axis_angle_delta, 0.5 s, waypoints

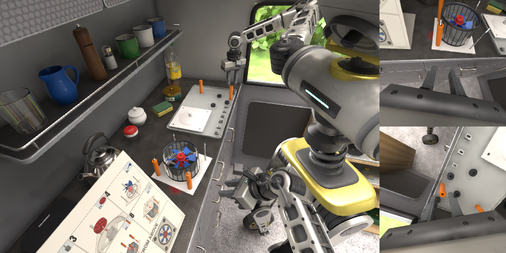R 83 -559 977, 1 0 -100, 99 11 1, 28. L 306 -3 930, 48 -51 -71, -73 -68 0, 30. Base. Camera 441 306 1491, -10 -74 -66, -98 20 -8

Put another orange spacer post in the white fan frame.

right position: 0.0 0.1 -4.1; rotation: 0.22 0.86 -0.46 0.5
left position: 0.0 0.0 0.0
base: 0.0 0.0 0.0
